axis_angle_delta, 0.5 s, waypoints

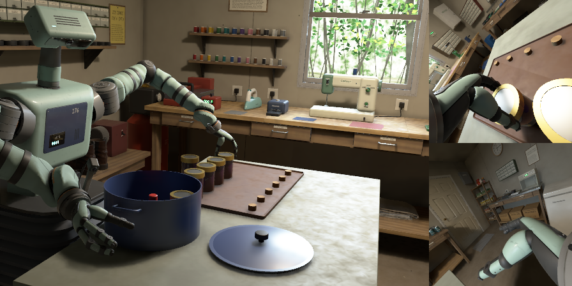R 555 -424 208, 92 18 -34, 19 -98 0, 81, tips 13 -10 103, 20 86 105, 5 88 105. L 397 621 104, 0 0 -100, -74 -68 0, 69, tips 12 2 106, 20 -79 106, 5 -79 105. Base. Camera 979 -1097 571, -34 91 -23, 93 35 5

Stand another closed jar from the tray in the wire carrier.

right position: 0.0 0.0 0.0; rotation: 0.01 1.00 0.06 0.3; thumb: 0.0 -0.1 0.0; index: 0.0 0.2 0.0; middle: 0.0 0.0 0.0
left position: 0.0 0.1 2.6; rotation: 0.21 0.04 -0.98 0.9; gripper: 5.1; thumb: 0.2 -3.5 0.0; index: -0.2 1.9 0.0; middle: 0.0 1.9 -0.2
base: 0.0 0.0 0.0
